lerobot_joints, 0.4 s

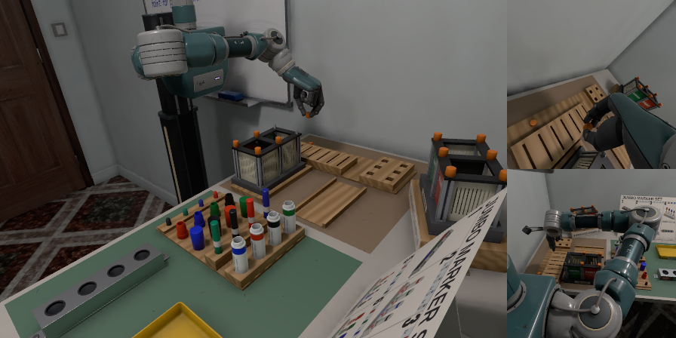R joints 102 27 -97 116 63 -69 71, 490 74 165, 1 0 -100, 90 43 1, 9, tips 16 35 124, 24 58 126, 6 58 125, -10 42 58, -22 41 53. Torso joints 649. Base. Camera 1055 -723 490, -64 62 -46, 72 69 -8
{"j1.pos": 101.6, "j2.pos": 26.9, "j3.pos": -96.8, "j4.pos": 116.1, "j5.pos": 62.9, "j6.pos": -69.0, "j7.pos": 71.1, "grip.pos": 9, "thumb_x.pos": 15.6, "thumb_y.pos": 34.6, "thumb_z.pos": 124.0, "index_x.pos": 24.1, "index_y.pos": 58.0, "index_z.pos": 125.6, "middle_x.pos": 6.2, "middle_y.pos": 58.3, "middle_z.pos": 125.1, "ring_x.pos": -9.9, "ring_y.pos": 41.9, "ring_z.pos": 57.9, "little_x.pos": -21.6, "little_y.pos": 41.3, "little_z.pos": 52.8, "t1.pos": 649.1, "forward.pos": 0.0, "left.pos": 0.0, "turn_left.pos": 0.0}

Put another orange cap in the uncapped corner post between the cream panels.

{"j1.pos": 100.7, "j2.pos": 41.1, "j3.pos": -96.0, "j4.pos": 118.1, "j5.pos": 69.7, "j6.pos": -60.5, "j7.pos": 49.5, "grip.pos": 0, "thumb_x.pos": 15.6, "thumb_y.pos": 42.6, "thumb_z.pos": 122.0, "index_x.pos": 23.1, "index_y.pos": 54.0, "index_z.pos": 123.6, "middle_x.pos": 6.1, "middle_y.pos": 54.7, "middle_z.pos": 123.6, "ring_x.pos": -10.0, "ring_y.pos": 42.3, "ring_z.pos": 56.8, "little_x.pos": -21.5, "little_y.pos": 41.1, "little_z.pos": 52.2, "t1.pos": 649.9, "forward.pos": 0.1, "left.pos": 0.0, "turn_left.pos": 0.0}
